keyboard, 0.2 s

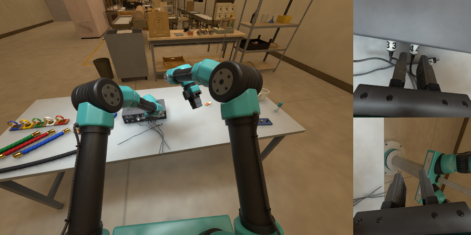R 111 448 565, 38 72 -58, 42 -69 -58, 26. L -170 663 680, -3 97 25, 98 -1 18, 20. Camera 1506, 0 69 72, 100 0 0

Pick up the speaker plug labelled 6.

L> d1 r31 s19
